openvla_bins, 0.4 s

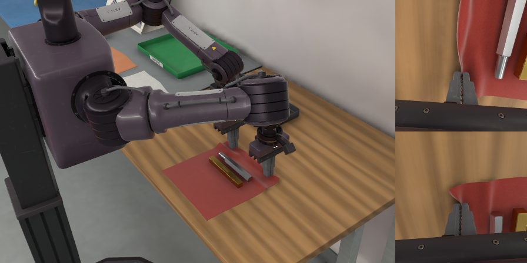R 207 117 1336, 7 80 60, -83 38 -41, 2. L 113 38 1453, 7 80 60, -83 38 -41, 2. Base. Camera 909, -5 -81 -59

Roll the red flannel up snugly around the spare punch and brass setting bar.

95 119 94 149 146 101 0 94 118 95 149 146 102 0 128 128 128
